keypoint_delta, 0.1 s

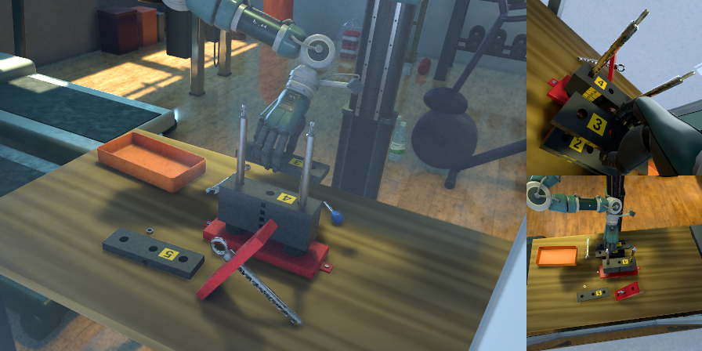R 71 452 869, -9 100 5, -51 0 -86, 48, tips 16 16 124, 21 77 126, 4 80 125, -12 82 121, -27 88 110. Base. Camera 1395, 4 49 87, 100 -7 0

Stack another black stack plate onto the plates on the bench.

R494544512493501486508501511t500531492i500483497m500488497r500496500l500501500 B500500500
